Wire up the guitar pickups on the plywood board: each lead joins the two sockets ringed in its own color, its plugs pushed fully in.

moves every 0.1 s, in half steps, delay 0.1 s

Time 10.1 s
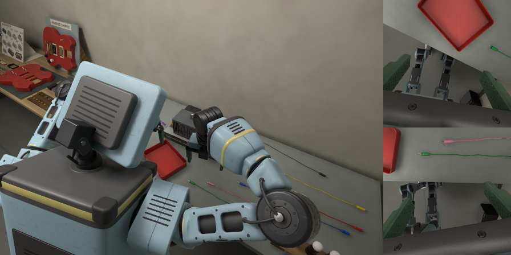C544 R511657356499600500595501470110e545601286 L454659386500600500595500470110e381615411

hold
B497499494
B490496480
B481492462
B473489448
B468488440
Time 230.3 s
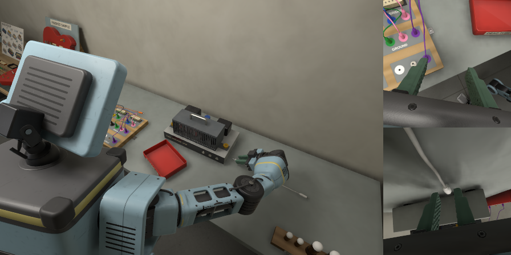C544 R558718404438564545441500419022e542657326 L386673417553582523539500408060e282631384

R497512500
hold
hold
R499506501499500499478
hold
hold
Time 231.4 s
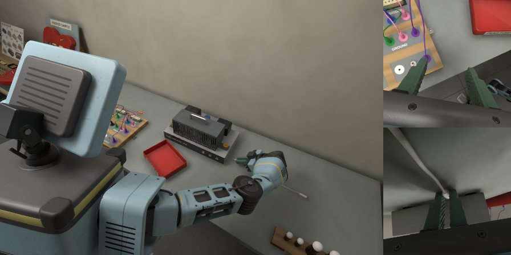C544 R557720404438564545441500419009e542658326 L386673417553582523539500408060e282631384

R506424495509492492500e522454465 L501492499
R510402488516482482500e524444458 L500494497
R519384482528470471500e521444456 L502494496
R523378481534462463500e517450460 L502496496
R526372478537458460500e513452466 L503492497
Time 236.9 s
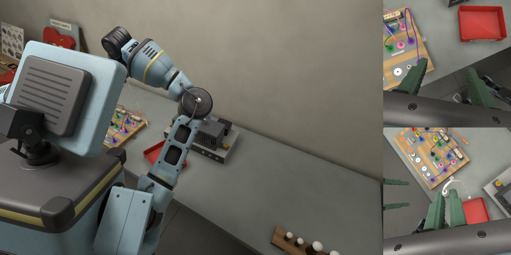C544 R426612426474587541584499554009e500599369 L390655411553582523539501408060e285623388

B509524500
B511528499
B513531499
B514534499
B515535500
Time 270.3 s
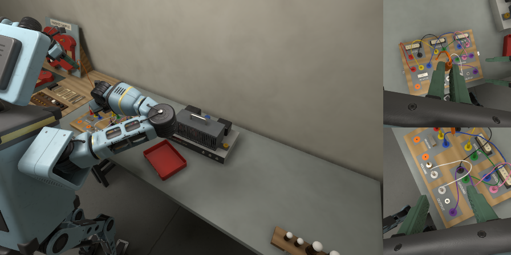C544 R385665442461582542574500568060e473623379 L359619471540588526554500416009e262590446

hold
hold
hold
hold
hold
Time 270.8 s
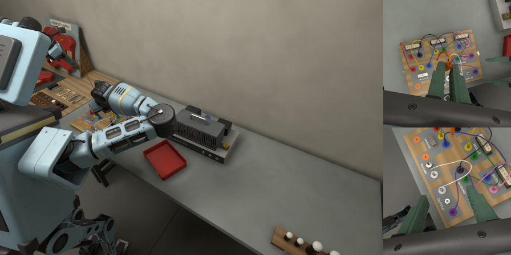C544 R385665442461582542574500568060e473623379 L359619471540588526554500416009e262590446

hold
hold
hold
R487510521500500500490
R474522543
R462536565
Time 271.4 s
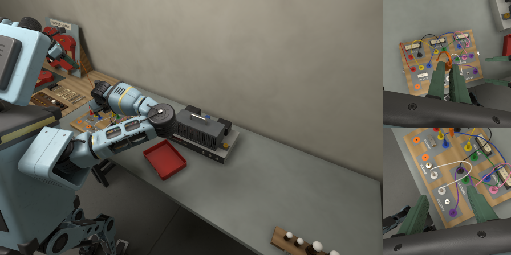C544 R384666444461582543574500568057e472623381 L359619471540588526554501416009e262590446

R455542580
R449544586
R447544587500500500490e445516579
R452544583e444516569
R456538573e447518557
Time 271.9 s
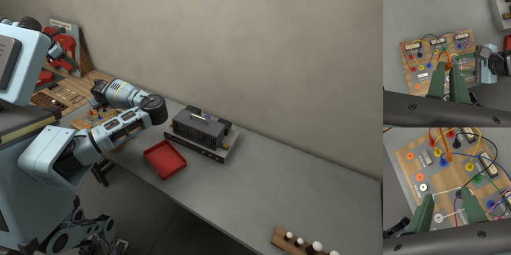C544 R372677464461582542573500568040e460627402 L359619471540588526554500416009e262590446

R462528559501502501500e454516545
R469526546e462514535
R478516535
R484510523
R492506512
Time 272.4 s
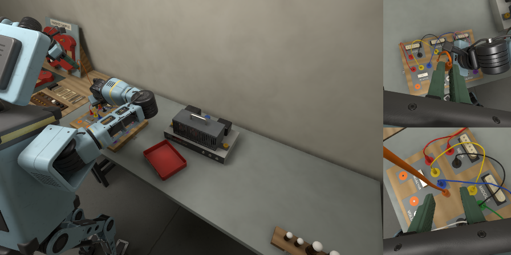C544 R363685479461582542574500567040e448631413 L359619471540588526554500416009e262590446

R497502506
hold
hold
R500502494500498500500
R502504490
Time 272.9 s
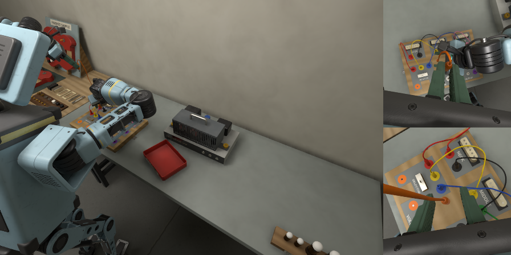C544 R362686481461582542574500567040e447632415 L359619471540588526554500416009e262590446

hold
R500500497500500500460
hold
R500500500
hold
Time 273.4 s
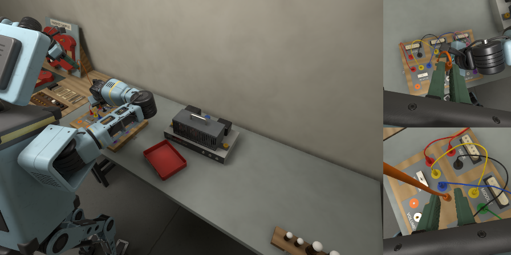C544 R362686480461582542573500568016e447632414 L359619471540588526554500416009e262590446

hold
hold
R499500499500502500500 L497504500
R492500494500506500500 L482526501500506497500
R482500487500510500500 L465552503502512496500
R472502482499514499500 L445578505502518493500
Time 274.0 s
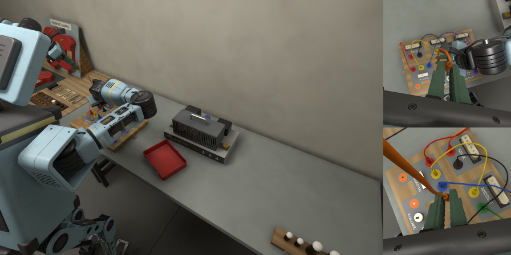C544 R361686479462582543575500567009e447632414 L358621471541587526553500415009e260591447

R467502479499518499500 L435594506500522492500e408572507
R461502473499520499500 L430602505502524490500e405578498
R457502469499524499500 L429604503503524492500e406580487
R454504469500526500500 L428604504503524492500e410584480
R454508469500526500500 L429604506505522490500e415580470
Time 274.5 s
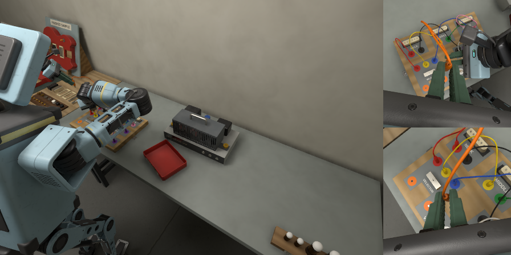C544 R352687473470583548585500553009e440631419 L341645473552583518535498406009e236610447

R459512470500524500500 L436602505505520490500e428572466
R463516475501520501500 L445598502503518492500e440562465
R471530478501516501500 L457598501502514493500e457556472
R479534487501512501500 L469592505503510494500e472546479
R490538493500506500500 L480592502503506497500e482540487
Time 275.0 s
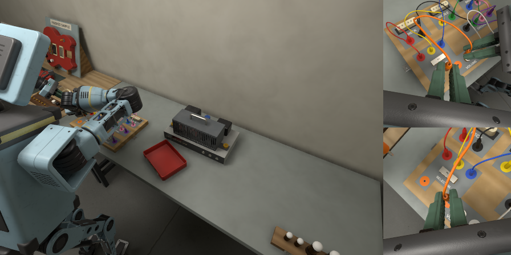C544 R341691465480582554594500535009e428634425 L325673474562578510518499402009e218629439

R497536497500502500500 L489584502e496534496
R500532500 L496578501e504530502
R500530500 L499576501e506528503
R500524500 L500566500500500500500e507524504
R500518500 L500548500
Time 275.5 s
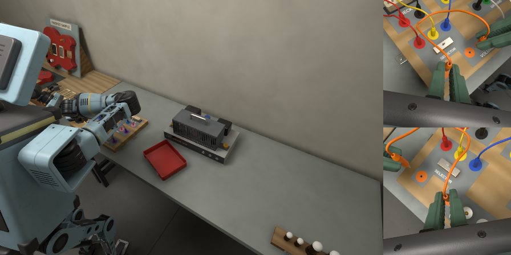C544 R340700464482582554595500532009e426640426 L322695474563577509515500401009e217639438

R500510500 L500526500
hold
hold
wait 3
L501498501
hold
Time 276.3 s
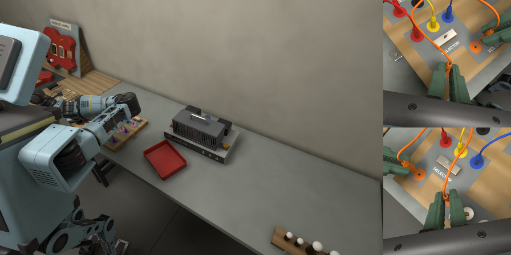C544 R340702464482582554595500532009e425642426 L322702474564577509515500401009e218641438

hold
hold
R500504500 L499504499
R500510500501500501500 L499510499
R500516500504500502500 L500514497
R500516500 L500514497
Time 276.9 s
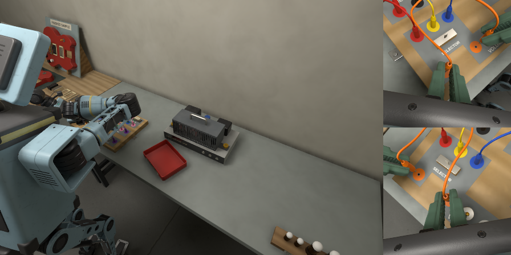C544 R340703464481582555595500532009e425643426 L322703474564577509515500401009e218641438

R500516500 L499514499
R500514500 L499514499
R500514500 L500514500
R500512500 L500512500
R501510501
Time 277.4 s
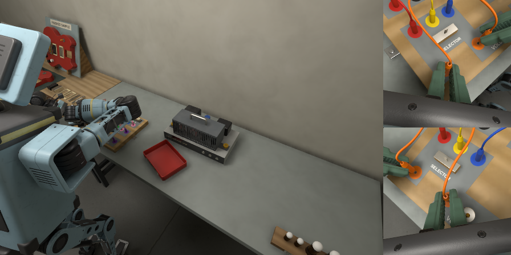C544 R340707464481581556595500532009e425646426 L322706474564576509514500401009e218643438

hold
hold
R501502501
R501504501 L499506501
R501508501 L499512501
R501516501 L499518501
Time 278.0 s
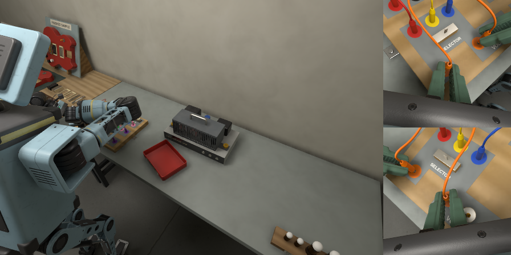C544 R340708464481581556595500532009e425646426 L322707474564576509514500401009e218643438

R503520500 L497524500
R501522499e497506500 L496524501
R501526499 L496530501498500504500
R501526499 L496532501
R503528497 L496534501
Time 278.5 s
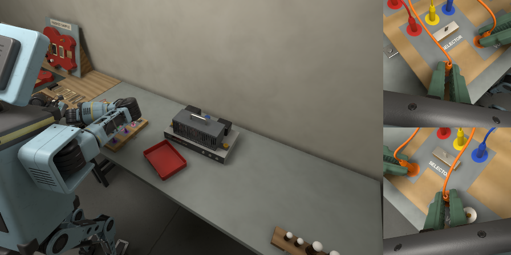C544 R340710464481579558595500532009e425648425 L322709474565575510514501401009e218644438

R503530497 L494530500
R504532499
L494530500
R504532499493502498500
hold
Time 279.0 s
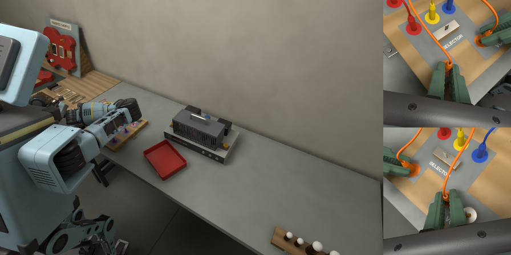C544 R340710464480579559595500532009e425648425 L322710474566575510514501401009e218645438

hold
R501518499 L497516500
R500506500 L500506500
R500502500 L500502500
R501502499496500498512 L500502500500500503512
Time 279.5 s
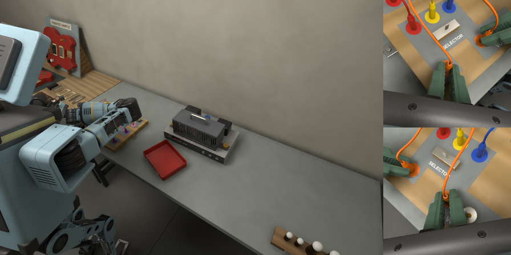C544 R340710464481580557595500532009e425648425 L322710474564576509514500401009e218645438

hold
R500500500500500500500
hold
R500500500
R503492494 L493496498
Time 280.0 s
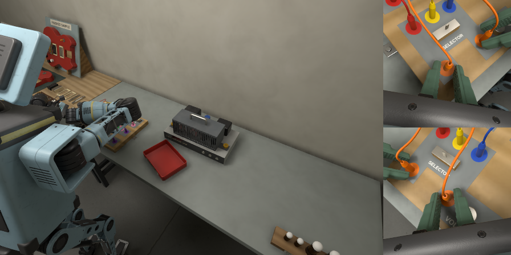C544 R340710464481580557595500531021e425648425 L322710474564577510514500401021e219645439

R506480486 L487488498
R506468478e511476500 L483478497
R507456472e513468499 L480472496e483480488
R511436468e516458499 L475462496
R515418467499498499540e520448495 L473450495
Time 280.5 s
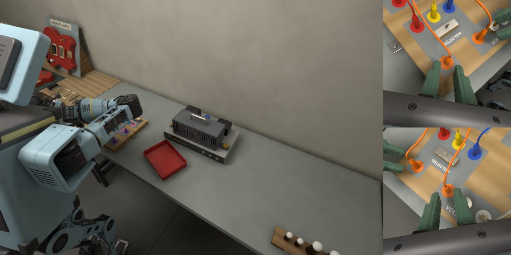C544 R341702459481580557595500531021e427643425 L318704473564577510514501401021e215642436

R531414463494498497540e534442487 L471440492
R554416461492498497540e552438474 L473426492497498503540
R584438461485498492540e577446456 L478426479491488511540
R606456461479496492540e593456435 L487426468487478518540
R617464462476496492540 L497434456482464528540
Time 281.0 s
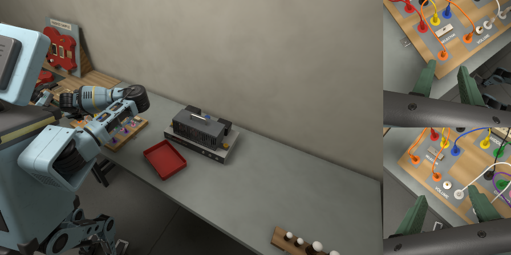C544 R356681449483585549594499533071e439629419 L311686470559580510521498402042e209635430

R620470462475494491531 L505450449479454533540
R619470463476494489500 L509458448483452535540
R612472464475496491500 L507464452488454531532
R595476470479496492500e555486421 L507470461492460527500
R573480476485496495500 L505476470494468520500
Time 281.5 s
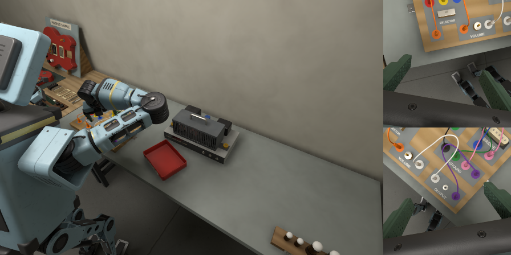C544 R386672439488595529593500537110e463622396 L311673457528595517559497419110e217623437

R542490486492498497500 L503488483497482511500
R514498498
R500500503
hold
R500500500 L500500500
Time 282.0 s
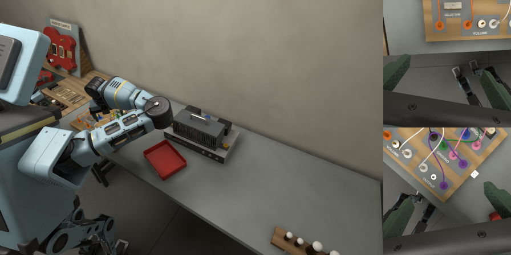C544 R394670437490596524592500539110e468621388 L312670454519597518568500426110e224617442

hold
hold
R501502501 L501502499
hold
hold
L500500500
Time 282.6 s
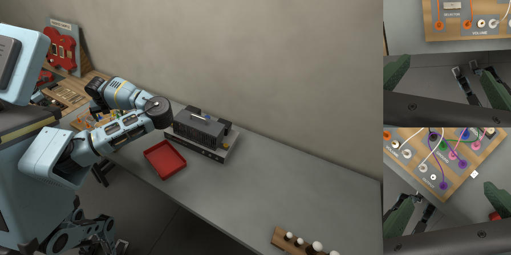C544 R394670437490596524592500539110e468621388 L312670454519597518568500426110e224617442

hold
hold
hold
hold
hold
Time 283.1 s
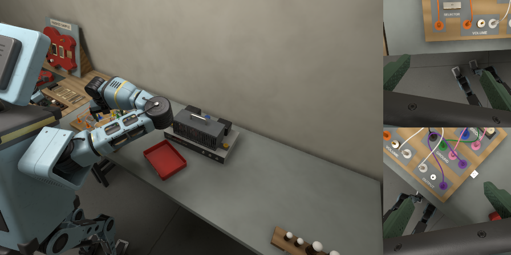C544 R394670437490596524592500539110e468621388 L312670454519597518568500426110e224617442

hold
